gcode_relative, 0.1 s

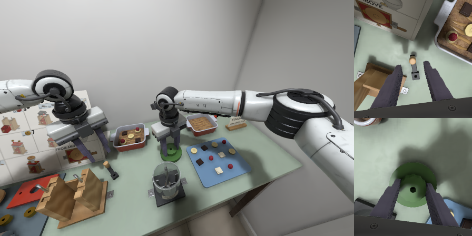R 484 39 878, 0 0 -100, 61 -79 0, 51. L 408 293 949, 0 1 -100, 77 -64 -1, 44. Base. Camera 156 2 1318, 79 2 -62, 3 -100 0

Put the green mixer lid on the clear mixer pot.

T1 G91 G1 X0.1 Y-0.1 Z10.2 A0.0 B0.0 C0.0 S40.8
